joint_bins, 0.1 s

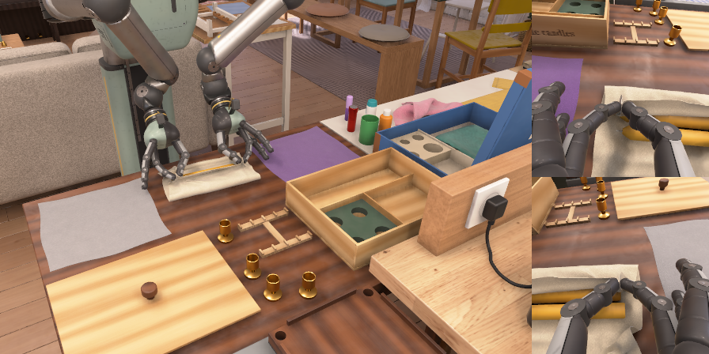R joints 105 -1 -143 126 -83 -56 -30, 529 -147 847, 81 -10 -57, -13 -99 -1, 0, tips 0 -10 146, 23 78 145, 0 6 147, -23 78 145. L joints 98 11 -127 118 -62 -64 -80, 556 34 847, 81 -12 -57, -14 -99 1, 0, tips 0 11 145, 23 -77 145, 0 -6 147, -23 -77 145. Torso joints 677. Base. Camera 1503 -515 1505, -70 46 -55, 55 83 0

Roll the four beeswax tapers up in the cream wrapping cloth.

128 128 128 128 128 128 128 1 128 128 128 128 128 128 128 128 128 128 128 128 128 128 128 128 128 128 128 0 128 128 128 128 128 128 128 128 128 128 128 128 128 128 128 128
